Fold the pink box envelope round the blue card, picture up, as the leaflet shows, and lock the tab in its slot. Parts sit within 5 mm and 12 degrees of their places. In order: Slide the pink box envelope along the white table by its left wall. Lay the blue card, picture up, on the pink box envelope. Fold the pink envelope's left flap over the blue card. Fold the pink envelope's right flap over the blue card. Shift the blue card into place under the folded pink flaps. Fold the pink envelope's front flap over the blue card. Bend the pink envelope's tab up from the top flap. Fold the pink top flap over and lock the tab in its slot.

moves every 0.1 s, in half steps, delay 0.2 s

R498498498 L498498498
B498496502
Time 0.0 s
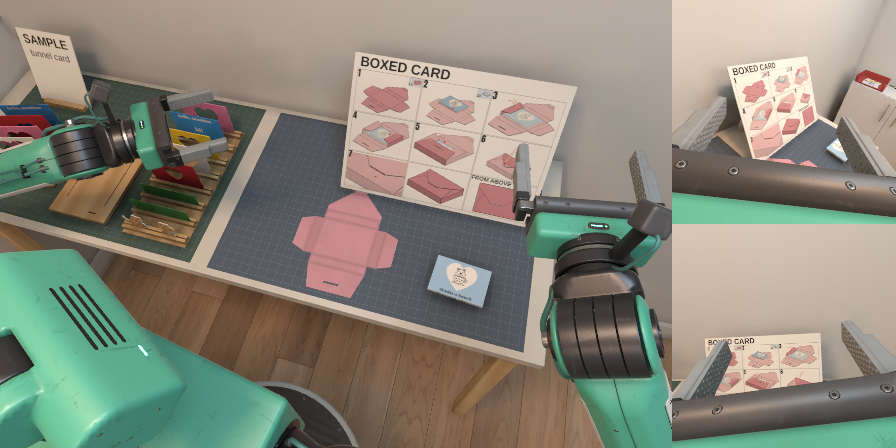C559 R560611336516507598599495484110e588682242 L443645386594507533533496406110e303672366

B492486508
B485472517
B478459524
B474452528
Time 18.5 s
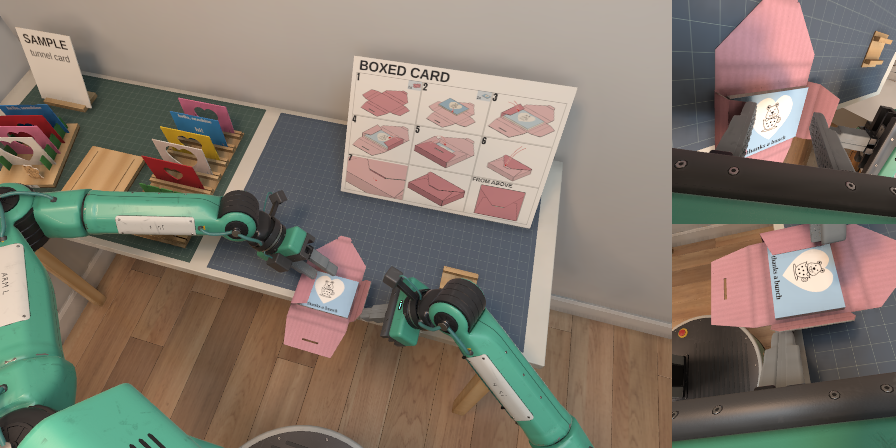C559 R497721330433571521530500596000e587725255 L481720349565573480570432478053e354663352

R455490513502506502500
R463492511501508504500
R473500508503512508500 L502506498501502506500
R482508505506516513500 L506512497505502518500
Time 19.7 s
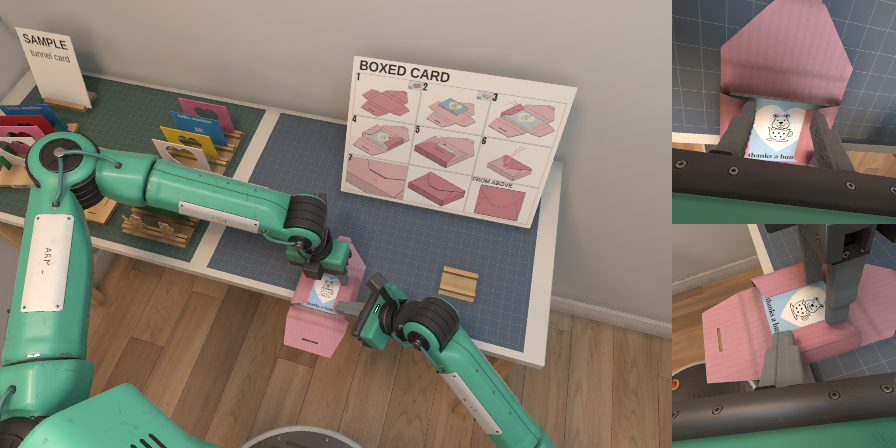C559 R487723333428559537546500589000e578734250 L483726349505600499595495470054e392641360

R498490498 L500510498500500502507
R498494498
L502510498500500502508
hold
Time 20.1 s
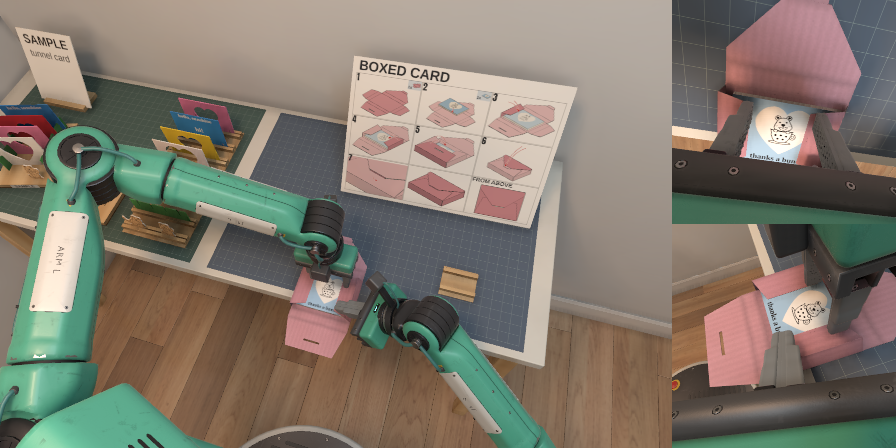C559 R486722333428559537546500589000e578734250 L483726349500600500595500470060e396640360

hold
hold
hold
hold
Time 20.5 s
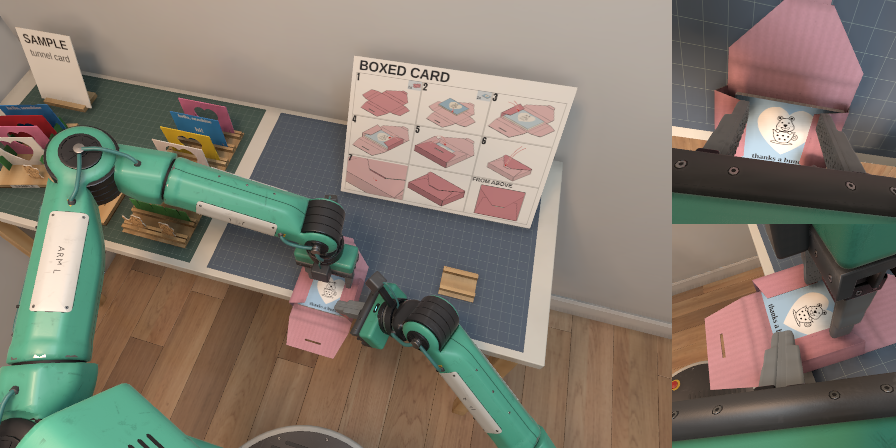C559 R486722333428559537546500589000e578734250 L483726349500600500595500470067e396640360

R494496511505518505500
R487496522508534511500
R481506523505528509500
R481518523503514506500
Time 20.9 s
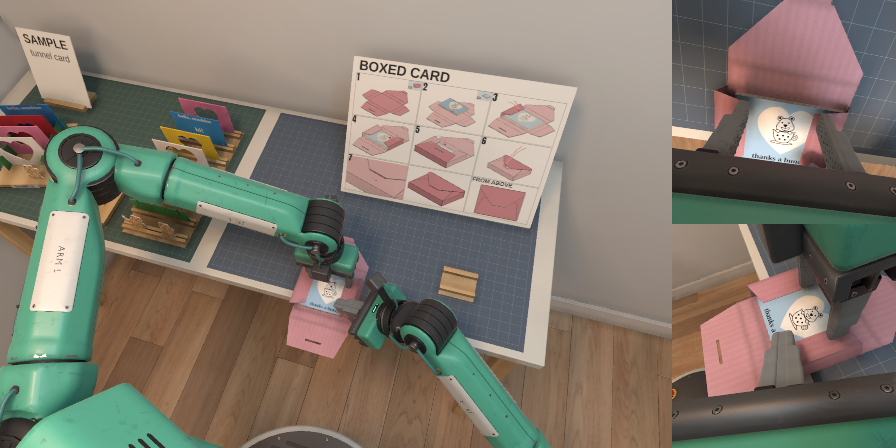C559 R485722335431555547556500583000e575738248 L483726349501600500595499470068e396640360

R487522518
R493516507
R498510500 L504512497
R498510500 L507512495500500502503
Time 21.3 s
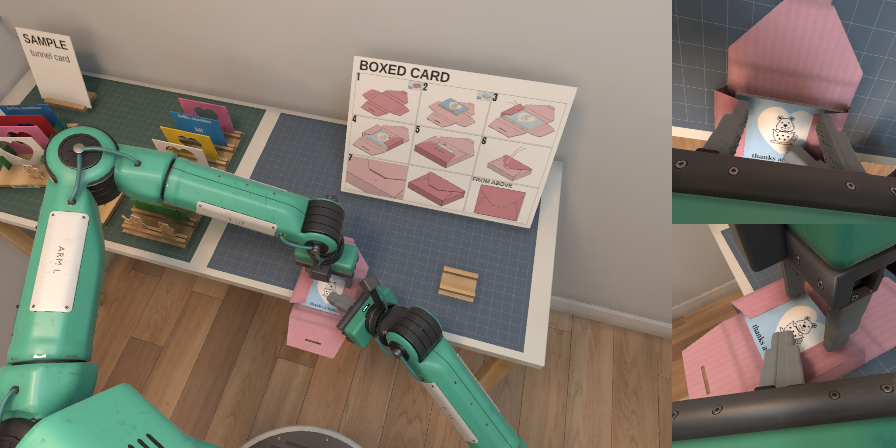C559 R482725339432552552561500579000e571741247 L483726349501600500595499470068e396640360

L511512494
L512512496
hold
hold
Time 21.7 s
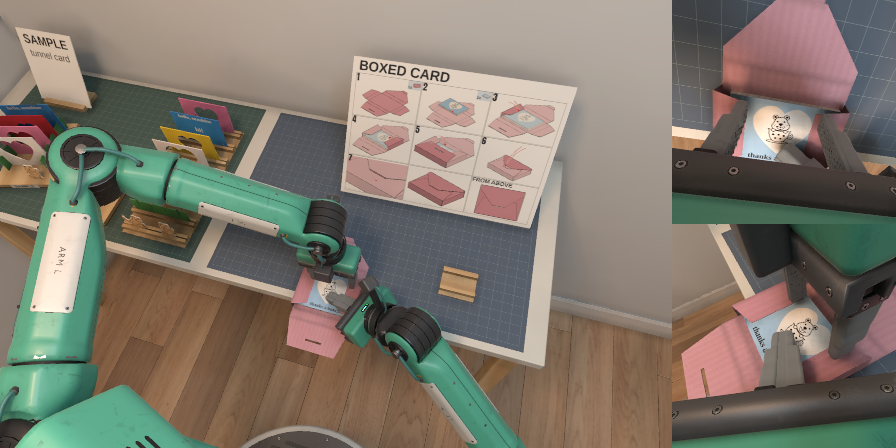C559 R482725339432551552561500579000e570741247 L485726348501600500595499470070e398640360

hold
hold
hold
hold
L496512501501500506497
